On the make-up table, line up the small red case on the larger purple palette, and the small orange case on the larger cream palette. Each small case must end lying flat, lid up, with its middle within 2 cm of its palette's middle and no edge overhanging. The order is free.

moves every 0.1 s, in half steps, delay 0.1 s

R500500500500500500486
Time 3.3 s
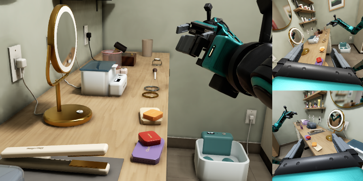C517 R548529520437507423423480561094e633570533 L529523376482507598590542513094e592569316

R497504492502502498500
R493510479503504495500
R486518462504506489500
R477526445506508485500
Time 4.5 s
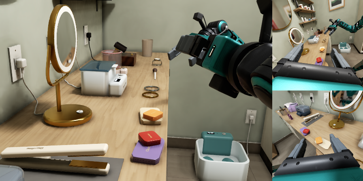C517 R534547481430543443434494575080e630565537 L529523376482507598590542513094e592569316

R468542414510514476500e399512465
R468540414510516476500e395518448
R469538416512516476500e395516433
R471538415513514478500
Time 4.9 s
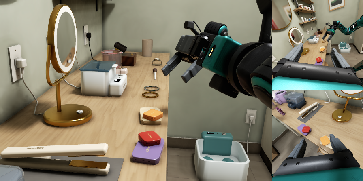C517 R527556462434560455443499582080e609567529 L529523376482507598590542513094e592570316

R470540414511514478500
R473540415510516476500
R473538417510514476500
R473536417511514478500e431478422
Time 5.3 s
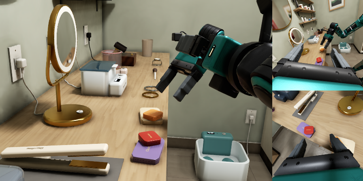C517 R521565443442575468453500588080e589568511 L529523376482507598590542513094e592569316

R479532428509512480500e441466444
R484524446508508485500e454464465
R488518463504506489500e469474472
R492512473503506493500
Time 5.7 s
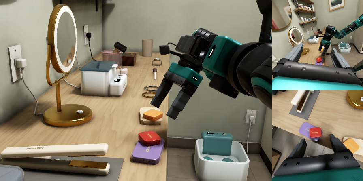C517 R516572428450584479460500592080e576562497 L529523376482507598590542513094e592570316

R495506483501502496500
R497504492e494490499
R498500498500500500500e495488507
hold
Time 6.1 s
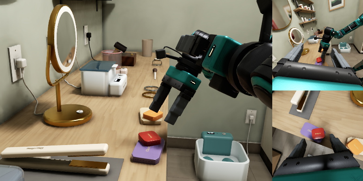C517 R515573425452586481462500592080e573559494 L529522376482507598590542513094e592570316

hold
R500502500
R496508499
R489518496500502500500
R479532493500504500500
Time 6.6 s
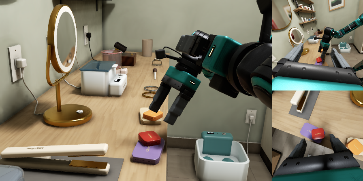C517 R514574425452586481462500592080e573558494 L529523376482507598590542513094e592570316

R470544490500506500500
R472546490
R476540492
R483530495
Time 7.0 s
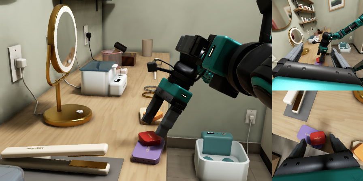C517 R509582423452586482465500594080e573560491 L529523376482507598590542513094e592570316

R487522496
R493512497
hold
hold
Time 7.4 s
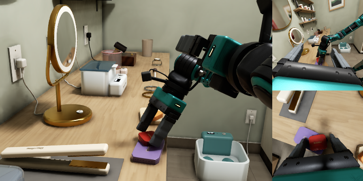C517 R506587422452586482465500594080e573561490 L529523376482507598590542513094e592570316

R500500502500500500474
hold
R500500500
hold
hold
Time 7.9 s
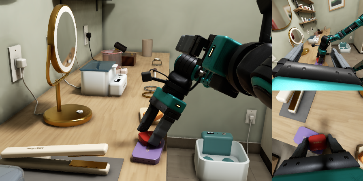C517 R506587422452586482465500594063e573561490 L529523376482507598590542513094e592570316

hold
R500498500
R500492500
R500486500
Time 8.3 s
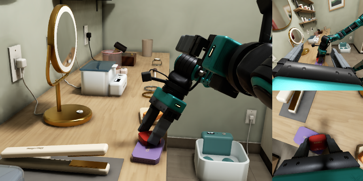C517 R506587422452586482465500594058e573561490 L529523376482507598590542513094e592570316

R500484500
R500486500
R500490500
hold
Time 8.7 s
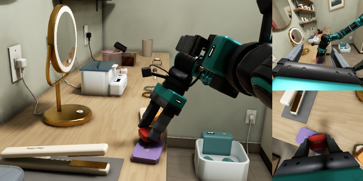C517 R506584422452586482465500594058e572560490 L529523376482507598590542513094e592570316

hold
hold
R499500496500506500500
R499500494500514500500
R498500490500524500500e493494479
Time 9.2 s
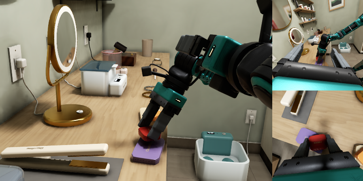C517 R506584422451586483467500594058e572560489 L529523376482507598590542513094e592570316

R498500488500532500500e484482476
R498500486500536500500e480472477
R500500486500536500500e478466475
R500498486500536500500e478462473
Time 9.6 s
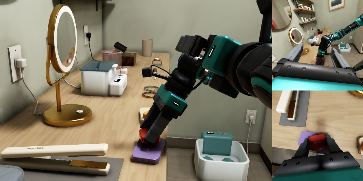C517 R506584419449586494489500599058e569556484 L529523376482507598590542513094e592570316

R500500488500536500500e479462471
R500506488500534500500e483468468
R500512488500530500500e489476467
R501514492500518500500e495486483
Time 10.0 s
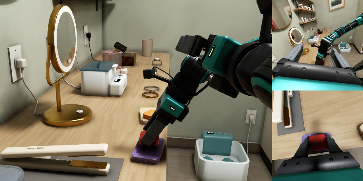C517 R506585416449586509516500599058e565548478 L529523376482507598590542513094e592570316

R500514498500508500500e497490494
R500510500e496490503
R500504500500500500517e497490505
R500500500
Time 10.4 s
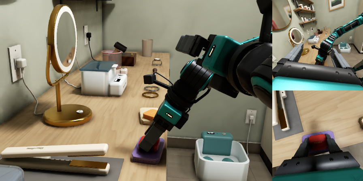C517 R506587415450586513525500597058e564545475 L529523376482507598590542513094e592569316

hold
hold
hold
hold
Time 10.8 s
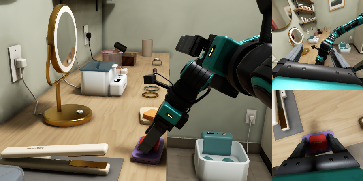C517 R506587415450585513525500597075e564545475 L529523376482507598590542513094e592569316

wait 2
R504488499
R510472500500500500506
R517454507498502500500e489468518
R524444523498508500500e486456528
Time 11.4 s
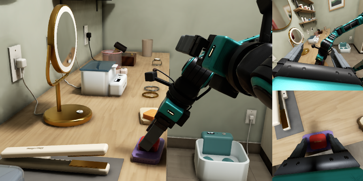C517 R507584415450586513525500597076e563544476 L529523376482507598590542513094e592569316

R523458557500516498500e492458552
R522478588499524496500e501474569
R520488604499528496500e508480580
R520490604500528498500e512476579
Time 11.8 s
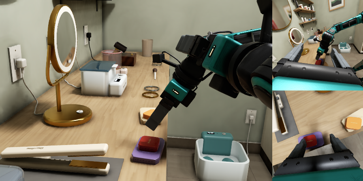C517 R512575427452586518536500593081e562536487 L529523375482507598590542513094e592569316

R520490602500528498500e518484576
R519492598499526496500e521482572
R515492583499522496500e520472562
R512494565500518498500e517480546
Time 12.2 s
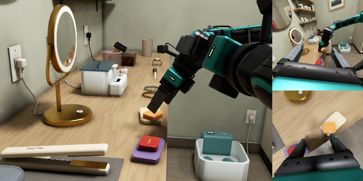C517 R516573449458587526554501584081e565531504 L529523376482507598590542513094e592570316

R509496543502512500500
R506498525502508500500
R502498512
hold
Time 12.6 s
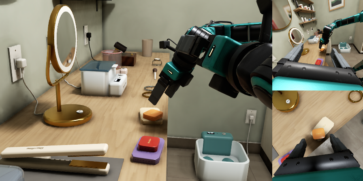C517 R518572460461587531562500578081e568529511 L529523376482507598590542513094e592570316

hold
hold
R497508505
R491520509
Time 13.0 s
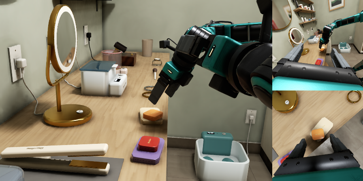C517 R518572461462587531562500578081e568529511 L529523376482507598590542513094e592570316

R486536514500498498500
R480548517
R479550519500498500500
R482544515
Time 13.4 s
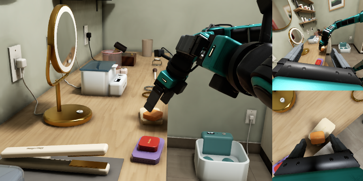C517 R514581464462588530562499579081e569532512 L529523376482507598590542513094e592570316

R486532512
R491522507
R494510503
hold
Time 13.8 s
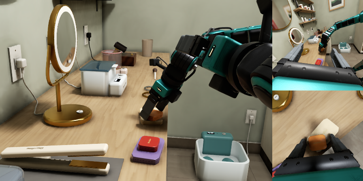C517 R511587466462587530561499579081e570535513 L529523376482507598590542513094e592570316

R500500500
R500500500500500500474
hold
hold
hold
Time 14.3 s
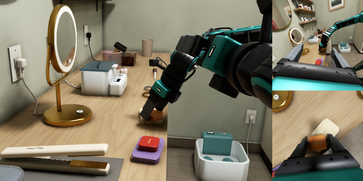C517 R511587466462587530561499579069e570535513 L529523376482507598590542513094e592570316

hold
hold
R500498500
R500492500
R500486500
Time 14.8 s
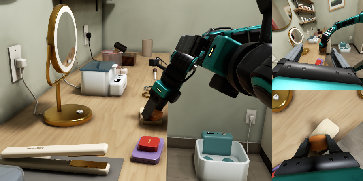C517 R511587466462587530561499579058e570535513 L529523376482507598590542513094e592570316

R500486500
R500486500
R500490500
hold
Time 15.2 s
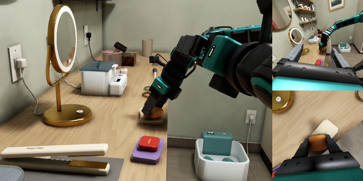C517 R511584466462587530561499579058e570534513 L529523376482507598590542513094e592570316

hold
R500500502500494500500
R499500504500486500500
R497500507500478500500
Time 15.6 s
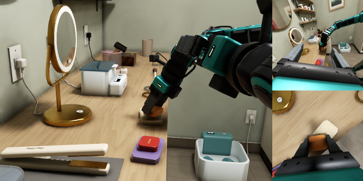C517 R511584466461587529560499580058e570533513 L529523376482507598590542513094e592570316

R495500509500470500500
R496500511500466500500
R496500511498466500500
R497500509498466500500
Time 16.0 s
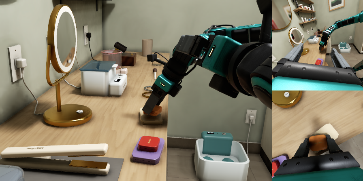C517 R510584468456587521542499591058e574533519 L529523376482507598590542513094e592570316

R497500509500466500500
R497500509500466500500
R496500511500466500500
R497506509500470500500
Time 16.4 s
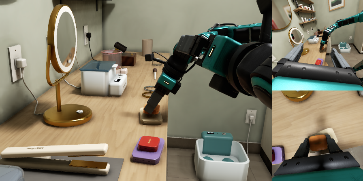C517 R510584470452587508516500599058e579532526 L529523376482507598590542513094e592570316

R499512506500474500500e517492520
R499516504500484500500e510498511
R499512504500494500500
R500508500
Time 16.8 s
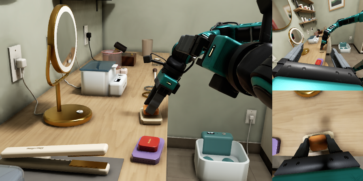C517 R509586472452587499497500600058e582531530 L529523376482507598590542513094e592570316

R500504500500500500517
hold
hold
hold
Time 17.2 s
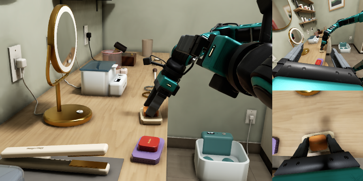C517 R509588472452587498496500600067e582532530 L529523376482507598590542513094e592570316

hold
hold
R504488499
R510472500500500500520
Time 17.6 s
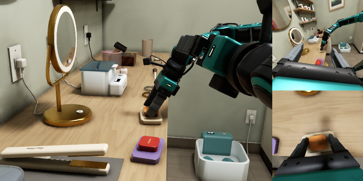C517 R509587472452588498497500600075e582532530 L529523376482507598590542513094e592570316

R516452502
R524438500
R535426501
R543420501
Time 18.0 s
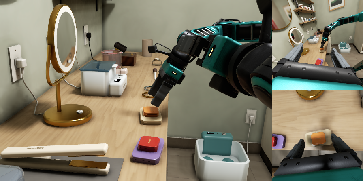C517 R514576472451587498497500600094e584528532 L529523376482507598590542513094e592570316

R547422501
R543430501e514462514
R530450499
R518470499
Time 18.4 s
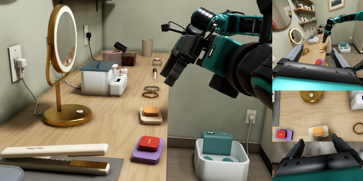C517 R523559472451587499497500600094e587520536 L529523376482507598590542513094e592570316

R508486501
hold
hold
hold
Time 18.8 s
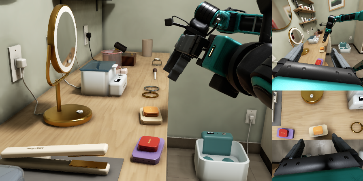C517 R525557472452587499497500600094e588518537 L529523376482507598590542513094e592570316

hold
hold
hold
hold
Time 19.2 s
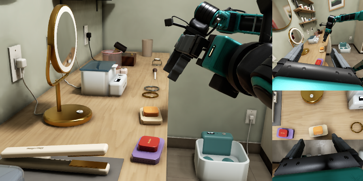C517 R525557472452588498497500600094e588518536 L529523376482507598590542513094e592570316

hold
hold
hold
hold
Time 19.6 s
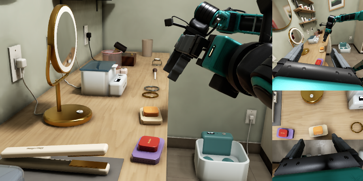C517 R525557472452588498497500600094e588518536 L529523376482507598590542513094e592570316

done
